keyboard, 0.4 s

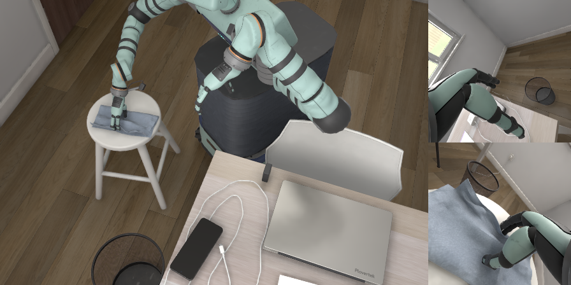R -358 1385 1021, 0 100 0, -32 0 -95, 53, tips 13 9 104, 18 74 105, 3 75 105. L 2 836 684, 0 100 0, 81 0 59, 81, tips 13 10 103, 18 -89 104, 3 -90 105. Camera 1846, 0 83 55, 100 0 0

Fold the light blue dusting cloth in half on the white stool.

R> w3 z15 thumb 0 -12 1 index 0 8 1 middle 0 6 1
